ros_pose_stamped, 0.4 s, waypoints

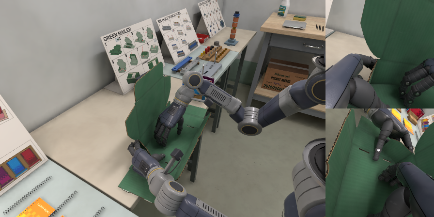R 497 -32 817, 1 0 -100, 25 97 0, 77, tips 13 3 124, 21 92 126, 4 99 125, -13 95 122, -27 95 107. L 524 77 831, 30 -82 -48, -95 -20 -26, 94, tips 12 2 125, 25 -107 124, 6 -106 125, -10 -40 66, -22 -39 60. Base. Camera 211 514 1402, 42 -69 -59, -86 -52 0
right_pose: {position: {x: 0.4970, y: -0.0321, z: 0.8168}, orientation: {x: 0.126, y: 0.992, z: 0.001, w: 0.007}}
right_gripper: {position: 0.0772}
right_thumb: {thumb_x: 0.0128, thumb_y: 0.0031, thumb_z: 0.1244}
right_index: {index_x: 0.0206, index_y: 0.0922, index_z: 0.1256}
right_middle: {middle_x: 0.0040, middle_y: 0.0985, middle_z: 0.1249}
right_ring: {ring_x: -0.0128, ring_y: 0.0951, ring_z: 0.1217}
right_little: {little_x: -0.0273, little_y: 0.0946, little_z: 0.1072}
left_pose: {position: {x: 0.5243, y: 0.0767, z: 0.8308}, orientation: {x: 0.625, y: -0.590, z: 0.458, w: 0.227}}
left_gripper: {position: 0.0940}
left_thumb: {thumb_x: 0.0118, thumb_y: 0.0022, thumb_z: 0.1252}
left_index: {index_x: 0.0247, index_y: -0.1073, index_z: 0.1236}
left_middle: {middle_x: 0.0061, middle_y: -0.1063, middle_z: 0.1252}
left_ring: {ring_x: -0.0100, ring_y: -0.0404, ring_z: 0.0660}
left_little: {little_x: -0.0217, little_y: -0.0386, little_z: 0.0598}
base: {forward: 0.0000, left: 0.0000, turn_left: 0.000}

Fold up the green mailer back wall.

right_pose: {position: {x: 0.4956, y: -0.0335, z: 0.8083}, orientation: {x: 0.127, y: 0.992, z: -0.008, w: 0.000}}
right_gripper: {position: 0.0793}
right_thumb: {thumb_x: 0.0151, thumb_y: 0.0014, thumb_z: 0.1244}
right_index: {index_x: 0.0210, index_y: 0.0928, index_z: 0.1256}
right_middle: {middle_x: 0.0039, middle_y: 0.0978, middle_z: 0.1258}
right_ring: {ring_x: -0.0128, ring_y: 0.0949, ring_z: 0.1217}
right_little: {little_x: -0.0278, little_y: 0.0954, little_z: 0.1070}
left_pose: {position: {x: 0.5215, y: 0.0700, z: 0.8108}, orientation: {x: 0.621, y: -0.594, z: 0.458, w: 0.227}}
left_gripper: {position: 0.0960}
left_thumb: {thumb_x: 0.0026, thumb_y: 0.0260, thumb_z: 0.1155}
left_index: {index_x: 0.0251, index_y: -0.1030, index_z: 0.1255}
left_middle: {middle_x: 0.0062, middle_y: -0.1055, middle_z: 0.1254}
left_ring: {ring_x: -0.0102, ring_y: -0.0397, ring_z: 0.0659}
left_little: {little_x: -0.0216, little_y: -0.0385, little_z: 0.0599}
